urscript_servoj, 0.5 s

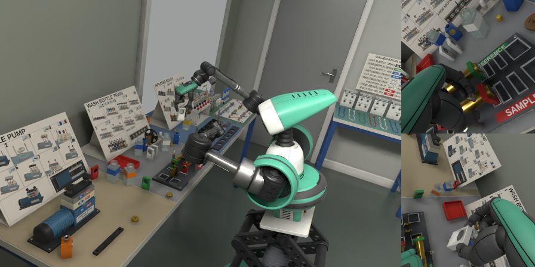R joints 122 33 -75 79 100 -80 3, 583 -60 321, 0 0 -100, 67 74 0, 17, tips 15 25 124, 16 68 125, 6 45 63, -10 43 56, -22 41 51. L joints 112 6 -99 96 62 -86 93, 505 -99 64, -2 7 -100, -100 -2 2, 31, tips 15 -24 124, 24 -70 126, 6 -70 126, -10 -40 65, -21 -39 59. Torso joints 161. Base. Camera -19 1264 882, 31 -85 -42, -90 -41 17
servoj([2.1378, 0.5717, -1.3111, 1.3816, 1.7470, -1.4015, 0.0518]) # right
rq_move(211) # right
set_thumb([0.015, 0.025, 0.124]) # right
set_index([0.016, 0.068, 0.125]) # right
set_middle([0.006, 0.045, 0.063]) # right
set_ring([-0.010, 0.043, 0.056]) # right
set_little([-0.022, 0.041, 0.051]) # right
servoj([1.9558, 0.1114, -1.7250, 1.6813, 1.0768, -1.5007, 1.6171]) # left
rq_move(173) # left
set_thumb([0.015, -0.024, 0.124]) # left
set_index([0.024, -0.070, 0.126]) # left
set_middle([0.006, -0.070, 0.126]) # left
set_ring([-0.010, -0.040, 0.065]) # left
set_little([-0.021, -0.039, 0.059]) # left
set_torso([0.161])
set_base([0.000, 0.000, 0.0000])

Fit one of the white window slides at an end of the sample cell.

servoj([2.1376, 0.5703, -1.3116, 1.3804, 1.7466, -1.4014, 0.0517]) # right
rq_move(251) # right
set_thumb([0.017, 0.044, 0.118]) # right
set_index([0.018, 0.049, 0.119]) # right
set_ring([-0.010, 0.044, 0.056]) # right
set_little([-0.021, 0.041, 0.051]) # right
servoj([2.0501, 0.2787, -1.6436, 1.7535, 1.1667, -1.5580, 1.5577]) # left
rq_move(172) # left
set_ring([-0.010, -0.041, 0.065]) # left
set_little([-0.021, -0.040, 0.059]) # left
set_base([0.000, 0.000, 0.0002])
